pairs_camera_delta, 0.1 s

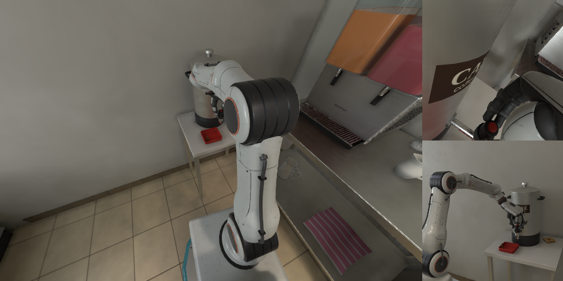R 57 -172 833, -5 59 80, 89 -34 31, 28, tips 21 42 177, 33 92 179, 8 91 177, -15 61 80, -31 59 73. Base. Camera 692, 0 -67 -74

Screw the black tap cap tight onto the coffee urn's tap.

position x=+0 y=+0 z=-1 rotation rx=-1.1 ry=-12.9 rz=-18.0 grip=+8 thumb thumb_x=+0 thumb_y=-4 thumb_z=+0 index index_x=+0 index_y=+5 index_z=-1 middle middle_x=+1 middle_y=+6 middle_z=+1 ring ring_x=+0 ring_y=-2 ring_z=+6 little little_x=+1 little_y=-3 little_z=+7 | base forward=+0 left=+0 turn_left=+0.0
